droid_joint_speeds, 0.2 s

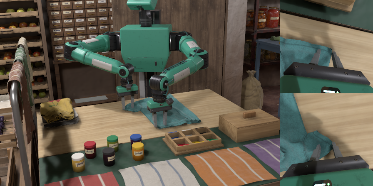R joints 93 20 -103 95 -89 77 -135, 569 -24 801, 0 0 -100, 50 -86 0, 40. L joints 86 19 -93 50 89 -85 61, 782 186 801, 0 1 -100, 50 -87 -1, 40. Torso joints 519. Base. Camera 2245 399 1462, -93 -19 -32, -19 98 -4

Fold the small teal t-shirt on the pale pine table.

[-0.01, 0.01, -0.01, 0.01, -0.01, -0.01, 0.00, 0.64, -0.01, -0.01, 0.00, -0.02, -0.01, 0.01, -0.01, 0.64, 0.000, 0.000, 0.000, 0.00]
